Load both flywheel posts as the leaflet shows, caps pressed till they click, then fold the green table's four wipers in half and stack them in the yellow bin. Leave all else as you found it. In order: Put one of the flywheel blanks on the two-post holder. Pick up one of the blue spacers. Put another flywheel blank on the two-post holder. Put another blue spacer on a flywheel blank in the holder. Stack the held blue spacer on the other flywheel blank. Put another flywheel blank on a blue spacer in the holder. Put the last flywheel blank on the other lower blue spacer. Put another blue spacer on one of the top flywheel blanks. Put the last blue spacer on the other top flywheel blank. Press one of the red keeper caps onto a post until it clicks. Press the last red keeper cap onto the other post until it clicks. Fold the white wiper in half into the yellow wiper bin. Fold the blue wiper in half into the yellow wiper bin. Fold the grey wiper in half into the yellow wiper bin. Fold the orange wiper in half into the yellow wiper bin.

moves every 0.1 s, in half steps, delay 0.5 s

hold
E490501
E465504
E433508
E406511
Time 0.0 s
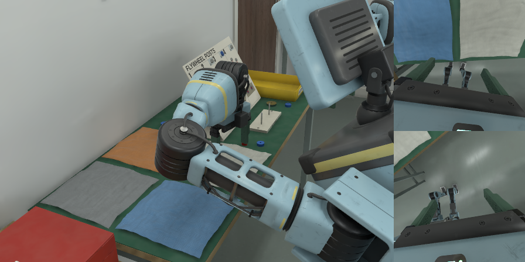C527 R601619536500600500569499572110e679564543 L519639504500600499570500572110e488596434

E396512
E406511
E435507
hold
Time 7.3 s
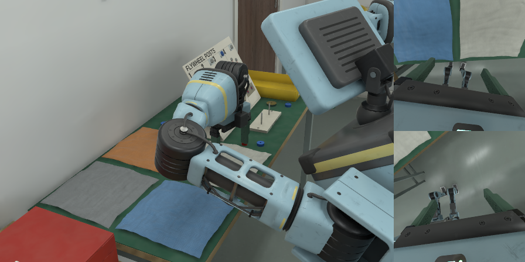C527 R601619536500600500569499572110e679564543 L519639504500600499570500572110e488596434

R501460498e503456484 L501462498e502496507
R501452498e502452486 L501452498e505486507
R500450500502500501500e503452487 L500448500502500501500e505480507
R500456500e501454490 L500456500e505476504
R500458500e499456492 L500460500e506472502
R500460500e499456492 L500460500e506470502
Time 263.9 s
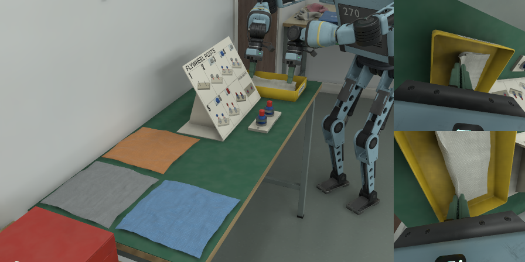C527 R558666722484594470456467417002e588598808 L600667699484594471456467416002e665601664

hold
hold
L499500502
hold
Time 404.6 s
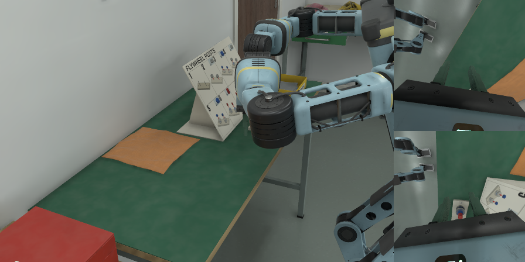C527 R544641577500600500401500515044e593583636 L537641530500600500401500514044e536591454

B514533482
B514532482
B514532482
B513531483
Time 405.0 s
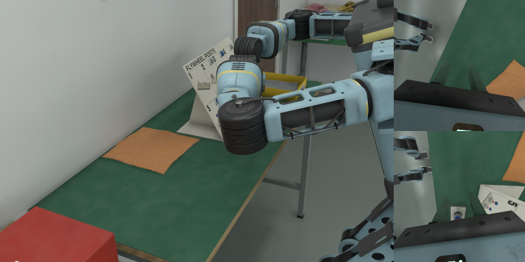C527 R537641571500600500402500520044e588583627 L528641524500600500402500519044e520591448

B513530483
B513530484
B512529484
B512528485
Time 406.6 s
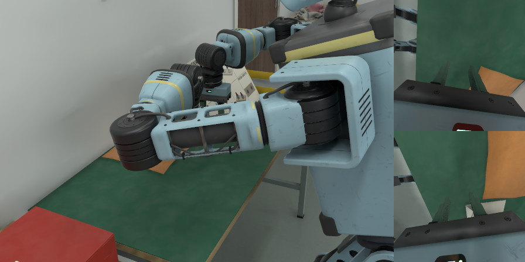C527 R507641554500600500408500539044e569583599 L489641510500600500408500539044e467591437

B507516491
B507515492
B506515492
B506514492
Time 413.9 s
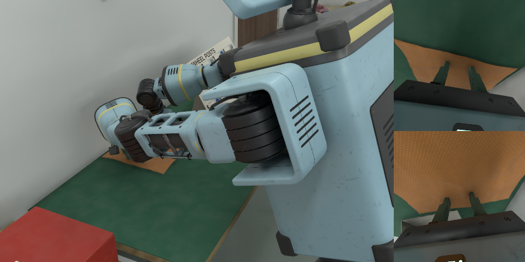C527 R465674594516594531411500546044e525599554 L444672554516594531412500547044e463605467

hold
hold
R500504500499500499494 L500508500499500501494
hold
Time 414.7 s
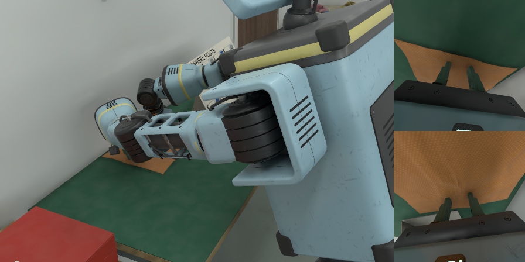C527 R465674594516594531411500546039e526599555 L444673554517594531412500547039e463605467

hold
hold
R501504501499500499495 L499508499500498500494
hold
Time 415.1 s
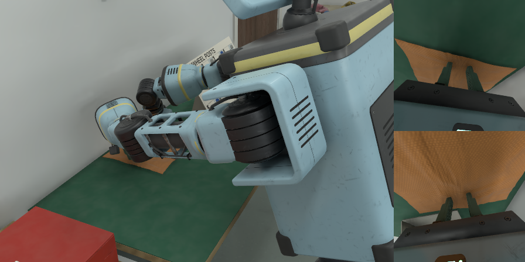C527 R465674594516594531412500547033e525599554 L444673554516594530412500547034e463605467

R500504500500500500500
hold
R501504501500500500495 L497508500500500500495
hold
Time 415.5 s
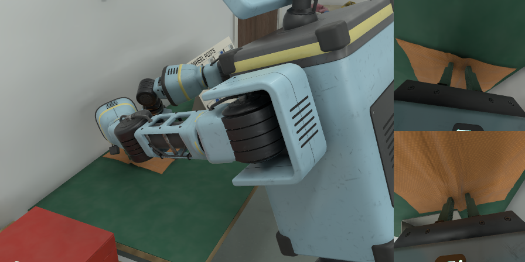C527 R465674594516594531411500547027e525599554 L444673554516594531412500547028e463605467

hold
hold
R500504500499500499494 L499508499499500501494
hold
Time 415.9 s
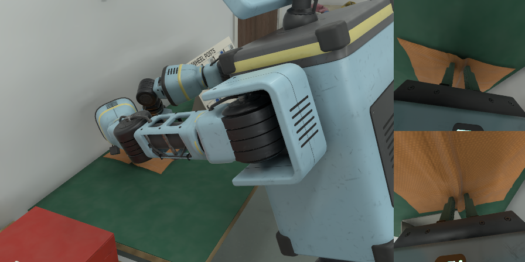C527 R465674594516594531411500546022e525599554 L444673554516594531412500547023e463605467

hold
hold
R500504500500500500496 L499508499500500500496
hold
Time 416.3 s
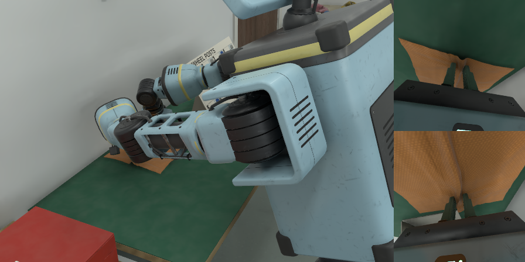C527 R465674594516594531411500546012e526599554 L444673554516594531412500547013e463605467

R501504501500500500497 L499508499500500500497
hold
L499508499497500500497
hold
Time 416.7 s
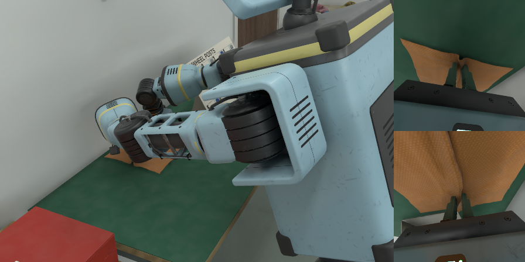C527 R465674594516594530411500547007e525599553 L444673554516594531412500547008e463605467

R501506501500500500497
L499508499500500500504
hold
R500504500499500499504
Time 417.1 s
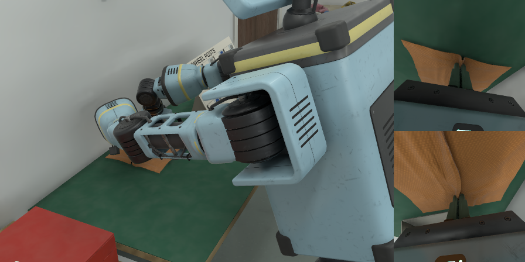C527 R465674594516594531411500546002e525599554 L444673554516594531412499547002e463605467

hold
hold
hold
hold
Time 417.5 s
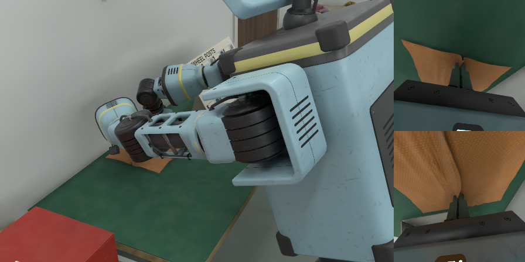C527 R465674594516594531411499546002e526599554 L444673554516594531412500547002e463605467

R499498499 L499502496
R499492496 L497496494
R497480494 L495486491499498499500
R498472491 L493476490
R495468488e505474517 L494472487500498500500
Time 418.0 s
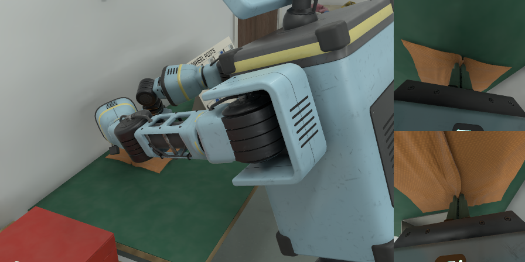C527 R465674594516594530411500546002e525599553 L444673554516594531412500547002e463605467

R495468486500500500500 L494470484
R491464478 L490466477499500501500
R487460471501500501500 L487460471
R487458468 L486458467501500501500
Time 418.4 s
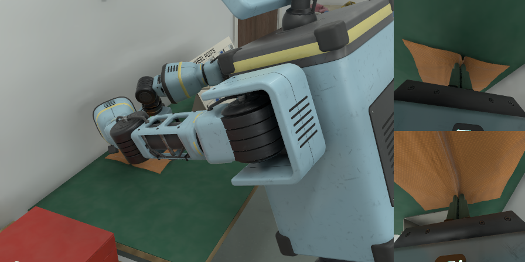C527 R464671593516594530411500546002e526597556 L443670553516594530411500546002e461605465

R489458467 L486458467
R487458465 L486458467
R487458465501500501500 L487458468500500500500
R492460464 L490458466501500501500
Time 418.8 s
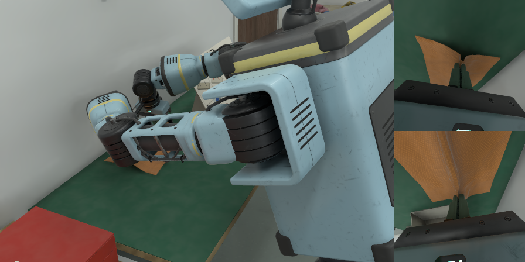C527 R462663589516594530411500546002e527592560 L441663549515594530411500546002e456603459

R498460462501500504500 L496458460501500504500
R505460458501500504500 L502458455501500504500
R511458455503500506500e510468520 L509460454501500504500
R512460454504500504500 L511460452503500506500
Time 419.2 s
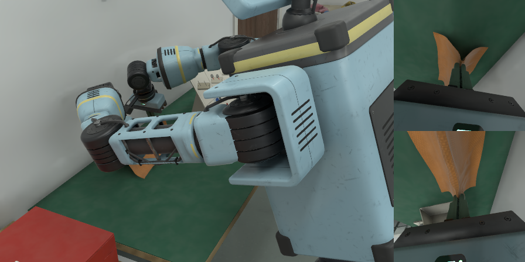C527 R459653581515594531411499546002e526587560 L438654541515594531411499546002e449599450

R511460452503500506500 L511458452503500506500
R515464454503500506500 L513462455503500506500
R522466459503500506500 L520464460504500507500
R536472465505500509500 L534472463505500509500
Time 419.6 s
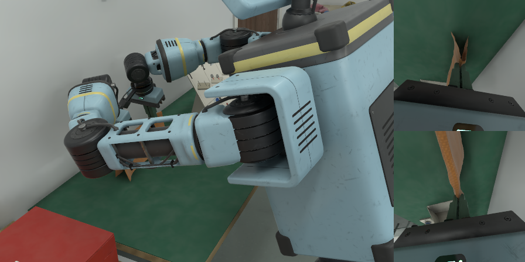C527 R459644572512594532411495546002e527582563 L438644532512594532411495546002e444596440

R549478471505500512500 L550478468505500509500
R554482473505500512500 L555480471505500512500
R554480476507500510500e530482530 L554480473505500512500
R554480473507500510500e526480525 L554480473505500512500
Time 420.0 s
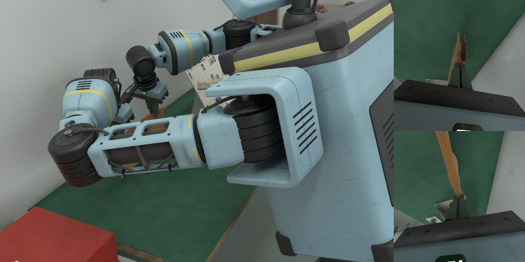C527 R462635562507593535412490546002e530576566 L441635522507594535411490545002e440593427

R554482473505502512500e526484522 L554482473505502512500
R554482473505502512500e522480518 L554482473505502512500
R552480474505500512500e518464511 L552478474505500512500
R543488479505500509500e514468506 L544486477505500509500
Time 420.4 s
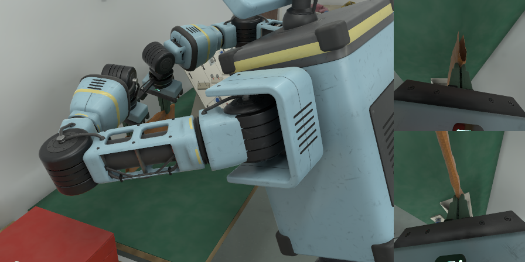C527 R472630555499592539413480545002e536573573 L452630515499592539413480545002e439591419

R529488484505500506500 L529488484504500507500
R515496492 L515496492
R504500499500500500500
hold
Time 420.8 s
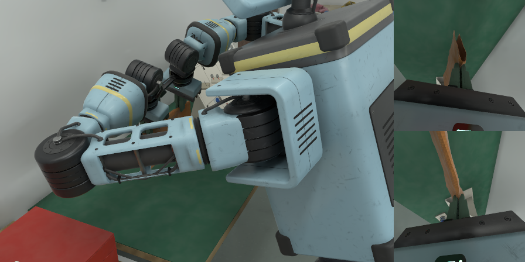C527 R484625548491590543416470544002e542568578 L464626508491590543415470544002e439590415

hold
hold
hold
hold
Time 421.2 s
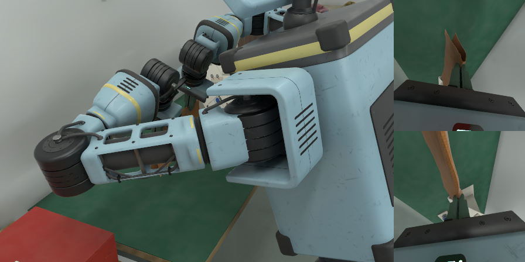C527 R490623545487588545417466543002e544563579 L469624505487588545417466543002e439589415

hold
hold
hold
hold
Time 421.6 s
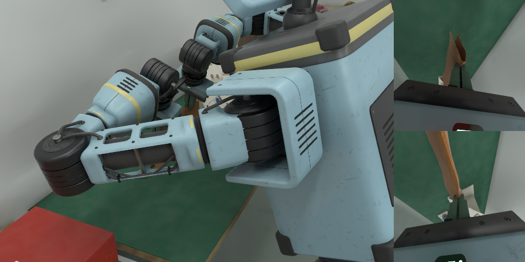C527 R490623546487588545417466543002e544563580 L469623506487588545417466543002e439589415

hold
hold
hold
hold
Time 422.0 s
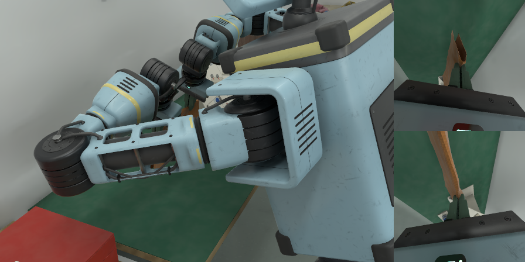C527 R490623546487588545417466543002e544563580 L469623506487588545416466543002e439589415

hold
hold
hold
hold
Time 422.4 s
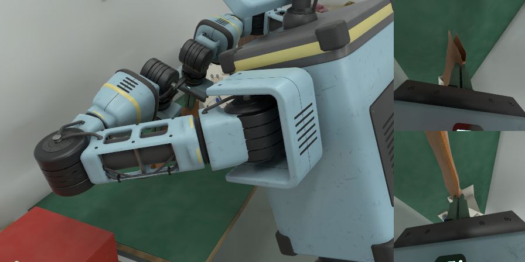C527 R490623546487588545417466543002e544563580 L469623506487589545416466543002e439589415

hold
hold
hold
hold
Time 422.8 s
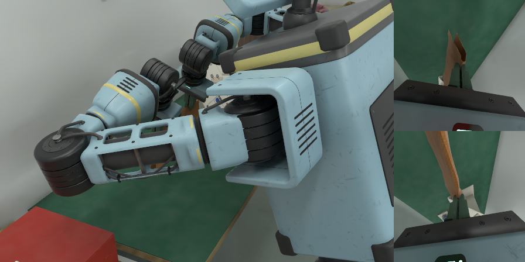C527 R490623546487588545417466543002e544563580 L469623506487589545416466543002e439589415

hold
hold
hold
hold
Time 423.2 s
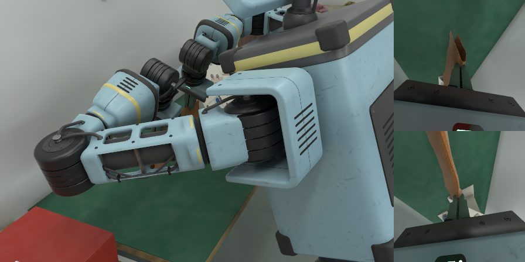C527 R490623546487588545417466543002e544563580 L469623506487589545416466543002e439589415

hold
B499498501
B498496502
B498496502
B498495503
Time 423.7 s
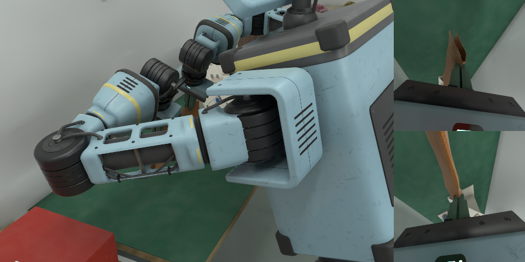C527 R490623546487588545417466543002e544563580 L469623506487589545416466543002e439589415

B497494503
B497492504
B496491504
B496490505
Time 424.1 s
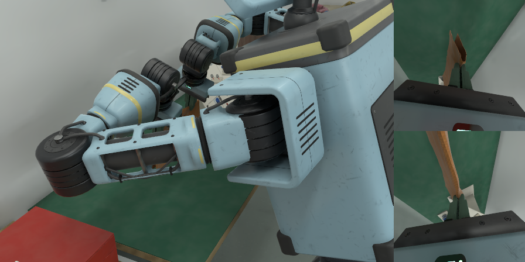C527 R491623546487588545417466543002e544563580 L470623506487589545416466543002e439589415

B495490506
B495488507
B494487507
B494486507
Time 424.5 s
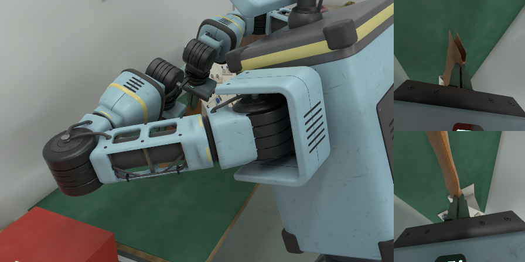C527 R492623547487588545416466542002e545563581 L472623506487588545416466542002e442589415

B493485507
B493484508
B492483509
B492482510
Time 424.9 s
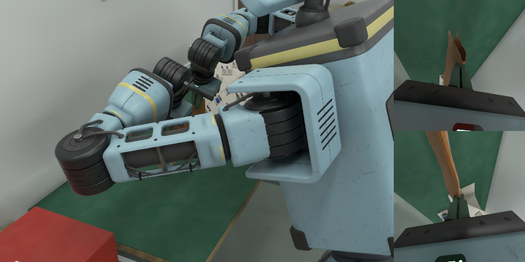C527 R495623548486588545415466541002e548563583 L476624507486588544415466540002e448589415

B492481510
B491480511
B490479511
B490478512
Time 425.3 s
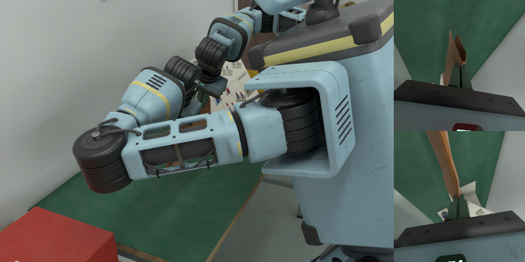C527 R500623550485588544414466539002e551563586 L481623509485588544414466538002e455589416

B490477512
B490476512
B489475513
B489474514
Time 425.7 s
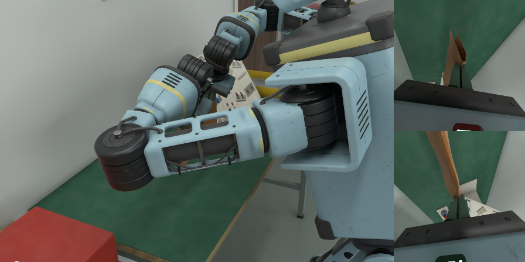C527 R505623552483588544413466536002e555563590 L488624510483589543413466536002e464589417

B488473514
B488472514
L500500500 B487472515
B487471515
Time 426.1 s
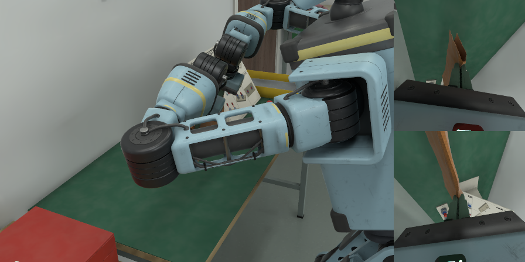C527 R511623555482588543412466533002e560563595 L496624513482588543412466532002e476589419

B487470516
B487469516
B486468516
B486468517
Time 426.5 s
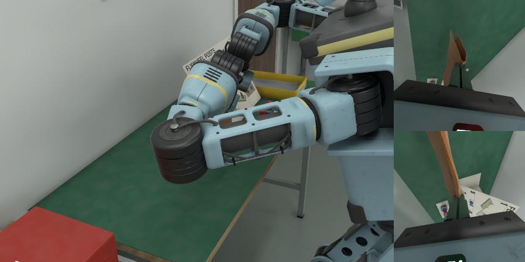C527 R519623560480588542411466529002e565563601 L505623517480588542410466528002e489589422

B486467518
B485467518
B485466517
B485465518
